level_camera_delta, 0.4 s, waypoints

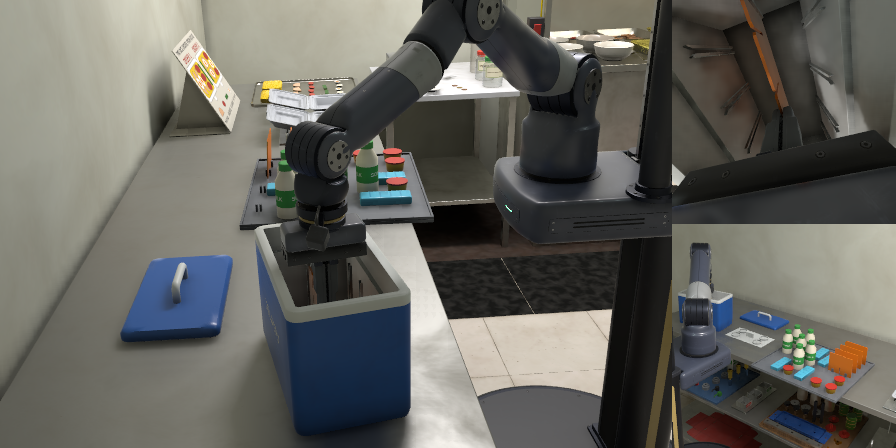R -34 512 922, 0 100 0, -97 0 -25, 2. Base. Camera 629, -2 39 92, 100 4 0

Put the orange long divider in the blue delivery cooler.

R500500500500500500520 B500500500
